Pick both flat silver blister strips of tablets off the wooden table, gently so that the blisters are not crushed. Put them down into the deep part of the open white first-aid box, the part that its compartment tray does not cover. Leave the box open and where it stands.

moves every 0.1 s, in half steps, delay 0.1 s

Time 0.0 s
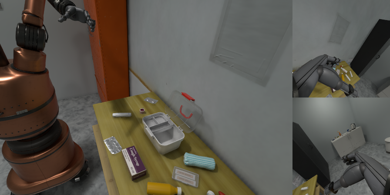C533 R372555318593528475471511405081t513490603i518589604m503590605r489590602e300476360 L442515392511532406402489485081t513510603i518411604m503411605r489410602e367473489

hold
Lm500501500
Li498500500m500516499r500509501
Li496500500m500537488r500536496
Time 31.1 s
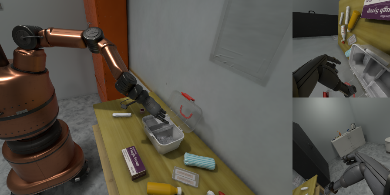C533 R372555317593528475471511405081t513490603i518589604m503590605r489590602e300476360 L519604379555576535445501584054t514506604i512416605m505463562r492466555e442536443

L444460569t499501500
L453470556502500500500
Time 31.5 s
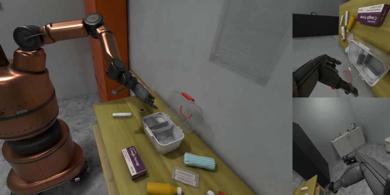C533 R372555318593528475471511405081t513490603i518589604m503590605r489590602e300476360 L509597391555575536445500584054t513507604i513417606m505463562r492466555e440525456

hold
L500500500
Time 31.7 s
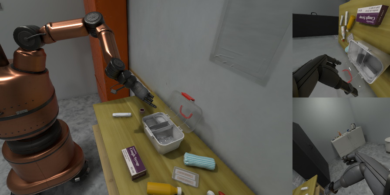C533 R372555317593528475471511405081t513490603i518589604m503590605r489590602e300476360 L509598391555575536445500584054t513507604i513417606m505463562r492466555e440525456

hold
hold
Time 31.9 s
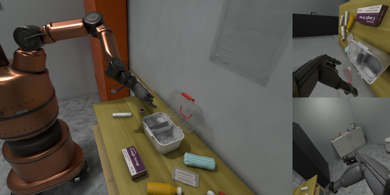C533 R372555318593528475471511405081t513490603i518589604m503590605r489590602e300476360 L509597391555575536445500584054t513507604i513417606m505463562r492466555e440525456

hold
hold
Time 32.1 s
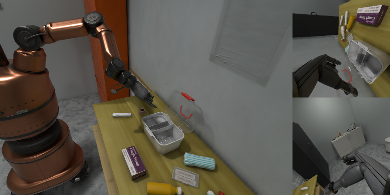C533 R372555318593528475471511405081t513490603i518589604m503590605r489590602e300476360 L509598391555575536445500584054t513507604i513417606m505463562r492466555e440525456

hold
hold
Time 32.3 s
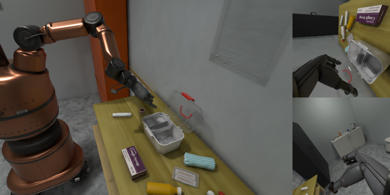C533 R372555318593528475471511405081t513490603i518589604m503590605r489590602e300476360 L509598391555575536445500584054t513507604i513417606m505463562r492466555e440525456

hold
hold
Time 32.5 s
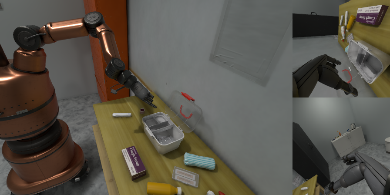C533 R372555318593528475471511405081t513490603i518589604m503590605r489590602e300476360 L509598391555575536445500584054t513507604i513416606m505463562r492466555e440525456

hold
hold
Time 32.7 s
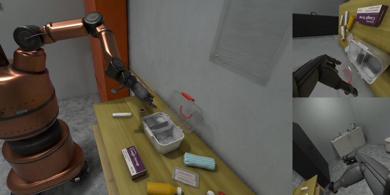C533 R372555318593528475471511405081t513490603i518589604m503590605r489590602e300476360 L509598391555575536445500584054t513507604i513416606m505463562r492466555e440525456

done
